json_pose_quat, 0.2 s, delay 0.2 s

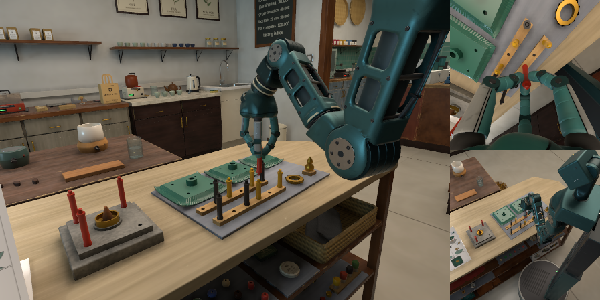R 359 -212 143, 0 -1 -100, -96 29 0, 9, tips 0 -11 152, 13 8 152, -10 6 152. Base. Camera 164 429 360, 40 -87 -30, -91 -40 -4
{"arm": {"position": [0.359, -0.212, 0.143], "rotation": [0.002, 0.596, -0.803, 0.002], "gripper": 0.009, "thumb": [0.000, -0.011, 0.152], "index": [0.013, 0.008, 0.152], "middle": [-0.010, 0.006, 0.152]}, "base": [0.000, 0.000, 0.000]}

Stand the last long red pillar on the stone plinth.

{"arm": {"position": [0.426, -0.146, 0.170], "rotation": [-0.001, 0.709, -0.705, -0.001], "gripper": 0.000, "thumb": [0.000, -0.002, 0.147], "index": [-0.001, 0.000, 0.144], "middle": [0.003, -0.002, 0.144]}}
